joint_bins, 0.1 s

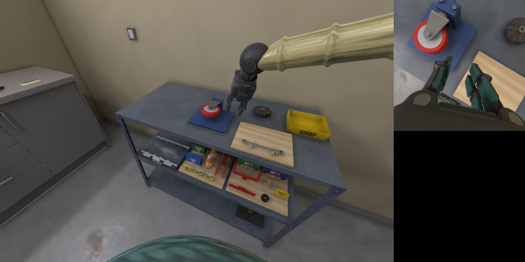R joints 135 26 60 111 108 59 70, 702 28 144, 34 14 -93, 12 -99 -10, 40. Torso joints 469. Camera 131 24 467, 73 23 -64, 30 -96 0

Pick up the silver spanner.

128 132 128 132 126 130 114 91 128
